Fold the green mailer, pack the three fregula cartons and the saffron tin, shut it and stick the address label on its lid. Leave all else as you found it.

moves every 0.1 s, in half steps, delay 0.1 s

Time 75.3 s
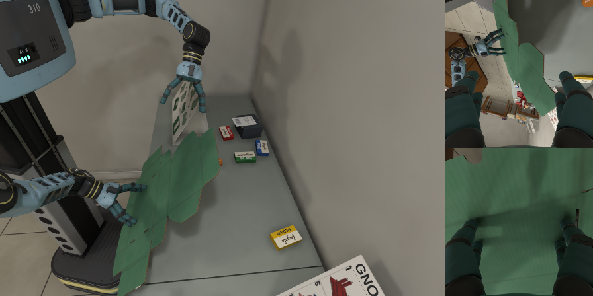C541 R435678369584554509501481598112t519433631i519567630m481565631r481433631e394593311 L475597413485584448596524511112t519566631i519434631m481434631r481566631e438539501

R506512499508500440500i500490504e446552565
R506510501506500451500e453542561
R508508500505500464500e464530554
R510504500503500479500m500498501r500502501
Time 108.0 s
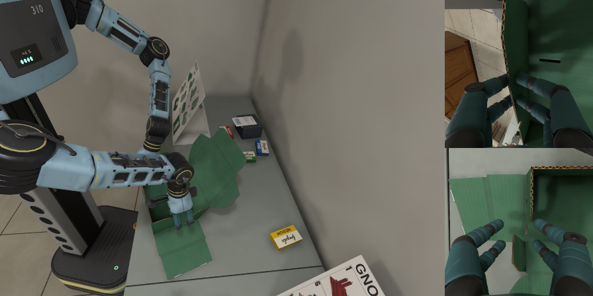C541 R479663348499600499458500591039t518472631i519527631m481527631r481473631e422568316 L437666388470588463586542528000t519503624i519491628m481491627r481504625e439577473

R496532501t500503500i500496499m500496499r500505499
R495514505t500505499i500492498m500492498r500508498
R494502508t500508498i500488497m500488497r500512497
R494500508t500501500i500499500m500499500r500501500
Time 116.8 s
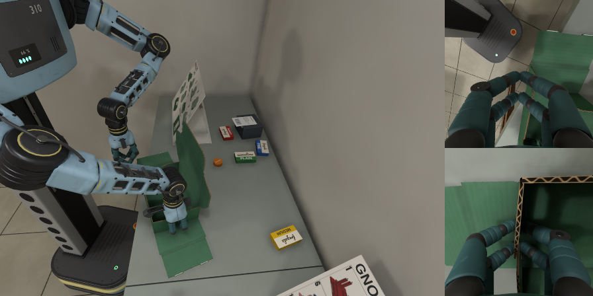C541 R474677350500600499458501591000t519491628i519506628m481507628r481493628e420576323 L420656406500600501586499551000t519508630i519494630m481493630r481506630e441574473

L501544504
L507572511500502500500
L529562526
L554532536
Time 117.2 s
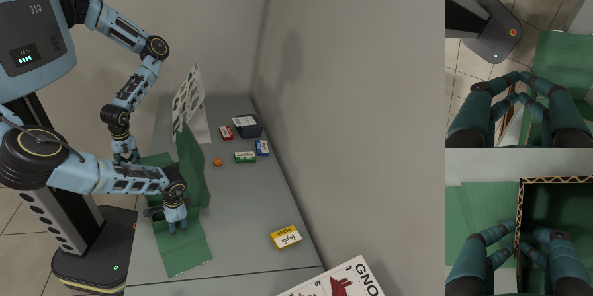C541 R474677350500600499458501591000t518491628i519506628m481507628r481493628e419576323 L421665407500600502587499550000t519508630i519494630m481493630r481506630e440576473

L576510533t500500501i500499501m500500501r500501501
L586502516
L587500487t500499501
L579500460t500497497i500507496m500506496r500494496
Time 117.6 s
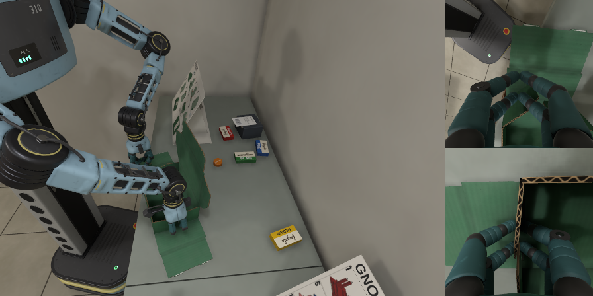C541 R474677350500600498458501591000t519491628i519506628m481507628r481493628e419576323 L435666411500600501587499550000t519508631i519493631m481492631r481506631e441573476

L563500437500500500500t500485490i500524484m500524484r500476484
L541498422t500475482i500537469m500536469r500464469
L512498415t500482489i500528480m500528480r500473480
L490500418t500489494i500519488m500519488r500481488
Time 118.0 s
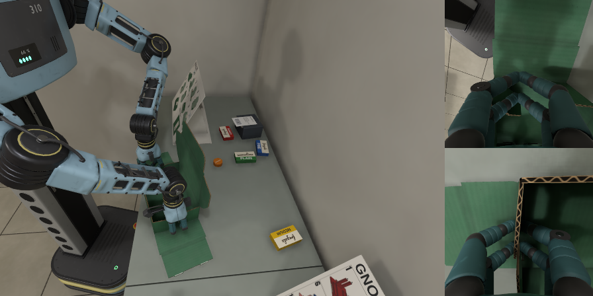C541 R474677350500600498458501591000t519491628i519506628m481507628r481493628e419576323 L443666399500600501587500550000t519506628i519496629m481494629r481504629e443574465

L484500444t500496498i500510494m500509495r500491494
L492496477t500502501i500500499m500499500r500500499
L509480518t500503501i500498500m500498500r500501500e511482520
L519462545m500497500r500501500
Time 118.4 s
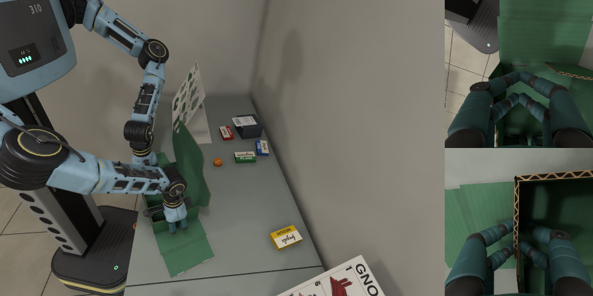C541 R474677350500600499458501591000t518490628i519506628m481508628r481493628e420576323 L442665393500600501587500550000t519508629i519494629m481493629r481506629e443575460

L520440555m500499500
L508430548499494502500t500495498i500508496m500506496r500494496
L493444537493472506500t500503500i500498499m500498499r500502499
L480464528490448509500t500518502i500481502m500482502r500519502
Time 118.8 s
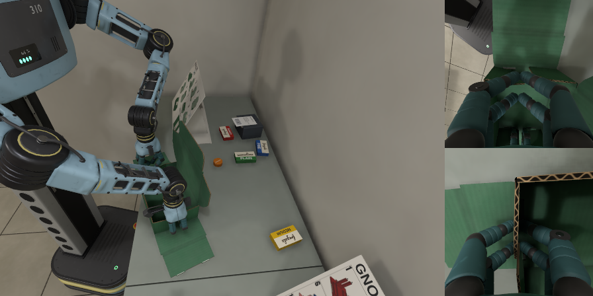C541 R474677350500600499458501591000t518490628i519506628m481508628r481493628e419576323 L444655401499600499584501554000t519508629i519495628m481492628r481506628e445568471

L473480523486432512500t500527502i500470503m500471503r500530503
L470486522484426512500
L468488522482424513500m500484501
L465492525482424513500t500504500m500494500r500507500e463506569
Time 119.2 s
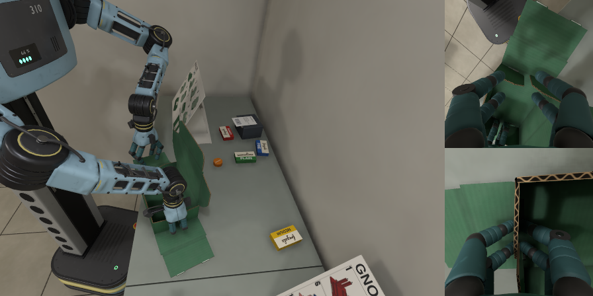C541 R474677350500600499458501591000t518490628i519506628m481508628r481493628e419576323 L439651405495599489553512584050t519534631i519468631m481466631r481533631e440570482

L462496530482426511500i500498500m500499500r500502500e458504570
L459502535482426509500t500499500
L451512545479426505500m500501500r500499500
L446524557480424501500
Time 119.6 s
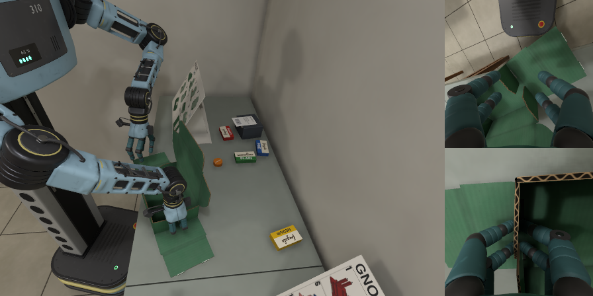C541 R474677350500600499458501591000t518490628i519506628m481508628r481493628e419576323 L432651411498597476510524596052t519534631i519466631m481465631r481535631e431571495

L439536569479424499500
L432542576480424495500m500501500
L429546581480424495500t500499500i500501500m500501500r500499500
L427548582480426493500
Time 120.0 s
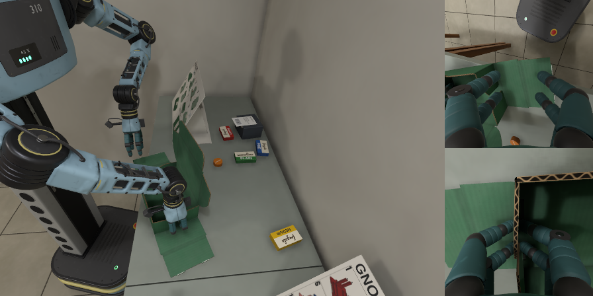C541 R474677350500600499458501591000t518490628i519506628m481508628r481493628e419576323 L421658424514593467467536588052t519534631i519466631m481466631r481534631e414572509

L425550582480426493500
L430546575482432492500
L450530549486454495500
L475514525
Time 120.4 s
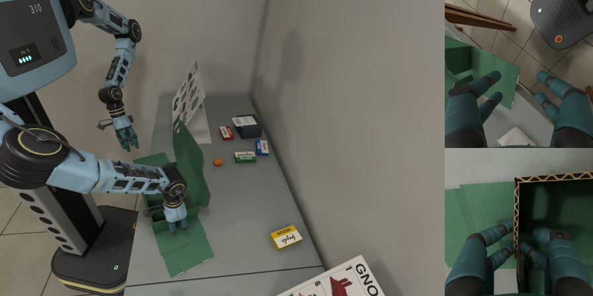C541 R474677350500600499458501591000t518490629i519506628m481508628r481493628e419576323 L410666436531589466438546564050t519533631i519467631m481466631r481534631e400571516

hold
L500502500500498500500
hold
hold
hold
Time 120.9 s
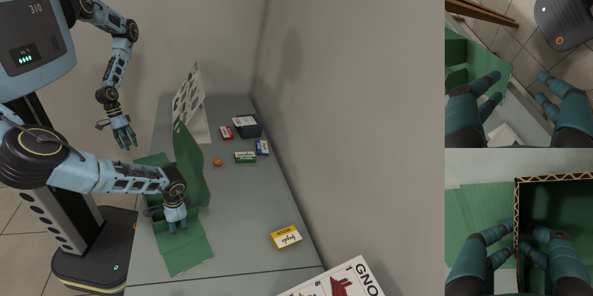C541 R474677350500600499458501591000t518490629i519506628m481508628r481493628e419576323 L409666438532588466436547561050t519533631i519467631m481466631r481534631e399571516

hold
hold
L501500496
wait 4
Lt500506501i500494501m500495501r500505501
Lt500517502i500483502m500484502r500516502
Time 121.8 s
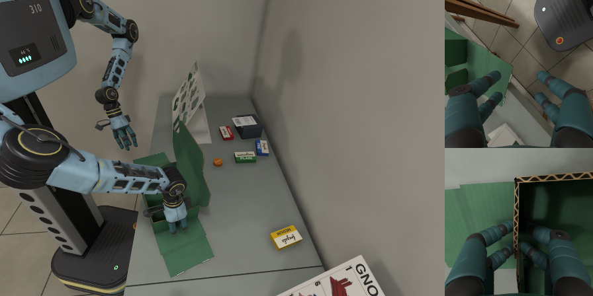C541 R474677350500600499458501591000t518490629i519506628m481508628r481493628e419576323 L409666437532588466436547561052t519534631i519466632m481466631r481534631e399571516

Lt500524501i500473501m500473501r500527501
Lt499524500i500472499m500472499r500528499
Lt499519498
Lr500511498
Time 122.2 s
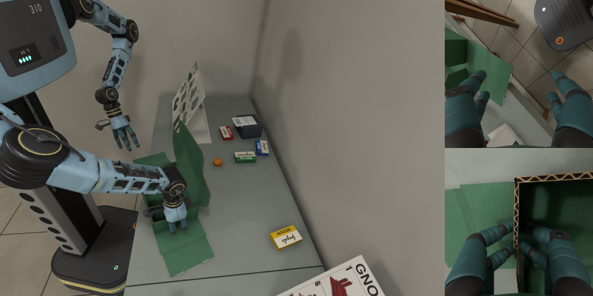C541 R474677350500600499458501591000t518490629i519506628m481508628r481493628e419576323 L409666437532588466436547561107t518561632i519438633m481438632r481561632e399571516

hold
Li500498499
L498506500
L484526504497498497500
L473550509495496495500e486528487
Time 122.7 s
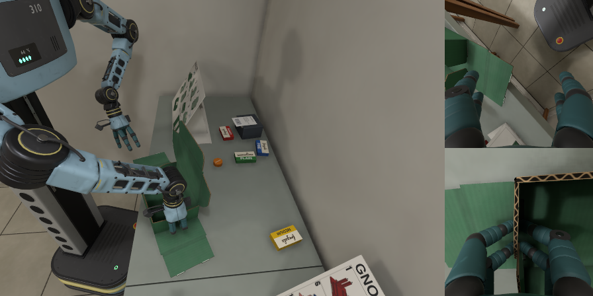C541 R474677350500600499458501591000t518490629i519506628m481508628r481493628e419576323 L409667437532588466436547561112t518566631i519434631m481435631r481566631e398572515

L464566511494494493500e481536482
L464570511494494493500
L473574509
L483576504498496499500
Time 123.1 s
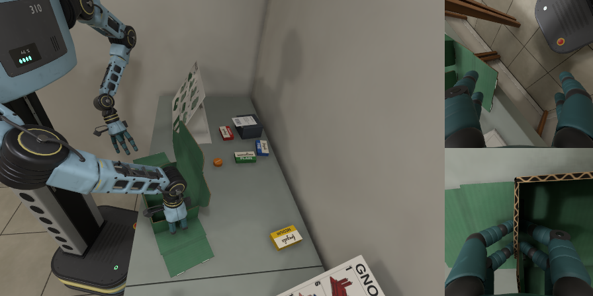C541 R474677350500600499458501591000t518490629i519506628m481508628r481493628e420576323 L403678439537585464437552557112t518566631i519434631m481435631r481566631e395579512

L493578496
L502572485
L518550465500500500500
L527518450t500499500i500502500m500501500r500498500
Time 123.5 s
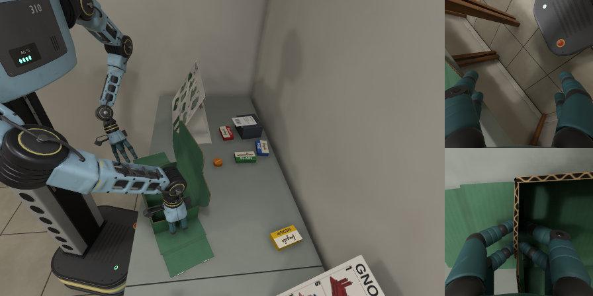C541 R474677350500600498458501591000t518490629i519506628m481508628r481493628e419576323 L402692438538585464436553556112t518566631i519434631m481435631r481566631e392587505

L524476457500504500500t500495502i500508503m500507503r500492503
L519442475500510500500t500496500i500504500m500504500r500496500e528476520
L518422487500520498500t500490503i500516504m500515504r500484504
L521418493498528499500t500481504i500529504m500529504r500471504
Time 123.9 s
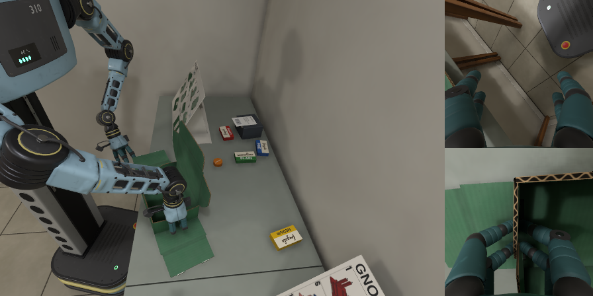C541 R474677350500600499458501591000t518490629i519506628m481508628r481493628e420576323 L406687432537585462438553558107t518562632i519439632m481440633r481561633e396585506

L527422491495536497500t500469502i500548499m500547499r500453499
L531428490495542497500t500472500i500543496m500542496r500458496
L534434488495544497500t500478497i500534492m500533491r500466492
L541438484495542497500t500487495i500516492m500515492r500484492
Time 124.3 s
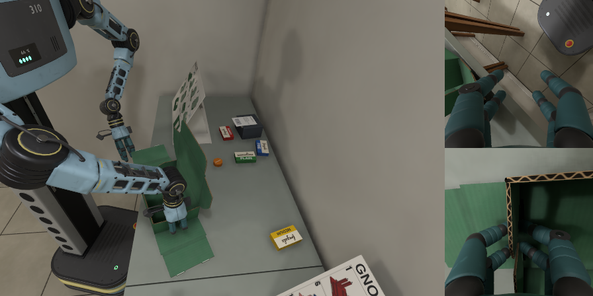C541 R474676350500600499458501591000t518490629i519506628m481507628r481493628e420576323 L410674430529583453453555569033t518532635i519482633m481484634r481518633e402575512

L551440479497534497500t500525497i500459499m500450496r500540499
L562444476498526499500t500526498i500457501m500440496r500542501
L569448473t500525499i500460501m500434492r500539501
L573454470500504500500t500507499i500484498m500458487r500516498
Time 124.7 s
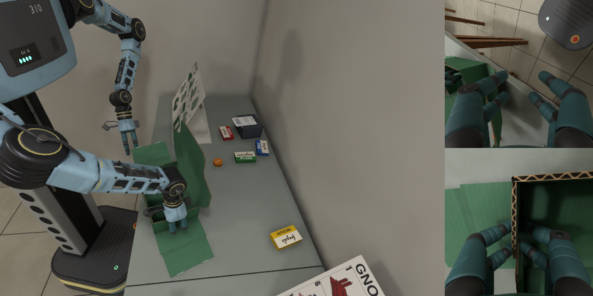C541 R474676350500600498458501591000t518490629i519505628m481507628r481493628e419576323 L419664427521582447468557576072t518547632i519459633m481453631r481541633e410568514

L571460462500494500500m500476490e544488485
L567464455500488500500t500497500i500501500m500504502r500500499e542500477
L558468442500484500500m500516506e542512469
L548476435500484500500m500519507r500498500
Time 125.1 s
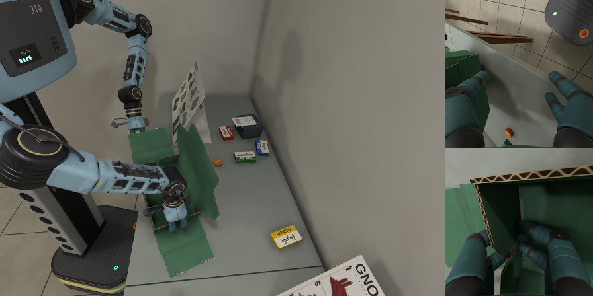C541 R474676350500600499458501591000t518490629i519504627m481506627r481492629e419576323 L431657421522582447465557574083t518550632i519450631m481432625r481550631e417567510

L538488437498490499500m500515504
L530500445493494496500t500499500i500501500m500510502
L525508451490498494500t500501500i500499500m500503501
L522514455490500494500t500495500i500508500m500508501r500491500
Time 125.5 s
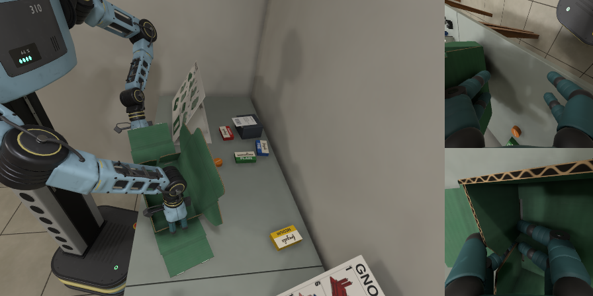C541 R474676350500600499458501591000t518490629i519504627m481506626r481491629e419576323 L438655410527580447461559570081t518548631i519452631m481450631r481548631e421572505

L522518455t500486499i500521499m500520500r500478499
L521524458495500497500t500479498i500532496m500531498r500468496
L519528460500500500500t500470494i500542488m500543489r500459486
L518532463505500503500t500484495i500523492m500524494r500478489
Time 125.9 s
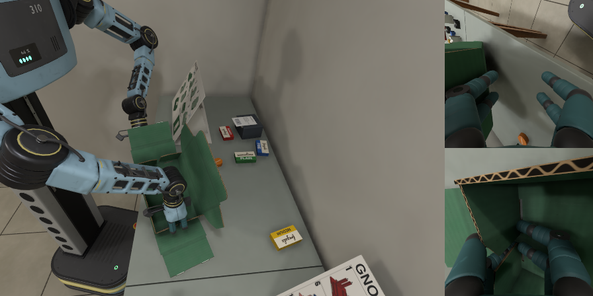C541 R474676350500600499458500591000t518489629i519504626m481506626r481491629e419576323 L442658403528577443463564568043t518533630i519474630m481470631r481526630e423577499

L518534465512500505500t500483492i500522487m500525489r500479484
L517532469514500507500t500490492i500511489m500515491r500490487
L511522479512500505500t500520494i500463495m500468494r500531500
L505510488t500520498i500451497m500470497r500532504
